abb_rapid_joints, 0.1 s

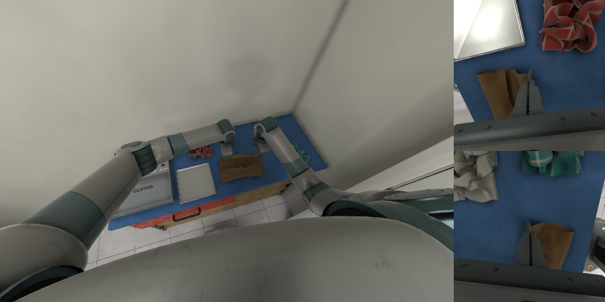R joints 15 20 -18 97 23 -102 -68, 541 -276 828, 6 0 -100, -100 5 -6, 2. L joints 54 1 -88 72 52 -80 -16, 557 -97 831, 6 0 -100, 100 -1 6, 2. Torso joints 900. Base. Head -12 58. Camera 123 -16 1610, 51 -11 -85, -21 -98 0
T_ROB_R: MoveAbsJ [14.8,19.9,-17.9,97.4,22.5,-101.5,-67.6], vmax, fine, tool0;
T_ROB_R: g_MoveTo 2.5;
T_ROB_L: MoveAbsJ [54.2,0.6,-88.3,71.8,51.6,-79.5,-16.4], vmax, fine, tool0;
T_ROB_L: g_MoveTo 2.4;
Set_torso [900.1];
Set_base [0.0,0.0,0.0];
Set_head [-12.0,58.1];

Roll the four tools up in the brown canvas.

T_ROB_R: MoveAbsJ [13.2,20.7,-17.5,101.7,22.3,-101.5,-67.0], vmax, fine, tool0;
T_ROB_R: g_MoveTo 4.5;
T_ROB_L: MoveAbsJ [54.7,1.9,-88.8,77.3,49.3,-81.3,-12.4], vmax, fine, tool0;
T_ROB_L: g_MoveTo 5.7;
